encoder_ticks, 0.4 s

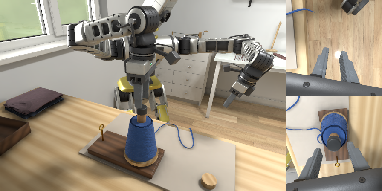R joints 114 28 -97 62 107 -104 161, 540 -200 249, 0 0 -100, 81 -59 0, 50. L joints 101 43 -98 82 116 -96 71, 458 213 122, -28 -18 -94, -53 85 0, 23. Torso joints 274. Base. Camera 974 -346 495, -84 29 -46, 32 95 2
3342,2364,944,2752,3262,870,3878,50,3192,2540,928,2980,3368,952,2857,23,274,0,0,2048

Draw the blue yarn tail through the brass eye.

3342,2366,944,2754,3262,870,3878,50,3192,2539,928,2980,3368,952,2858,23,274,-1,0,2021
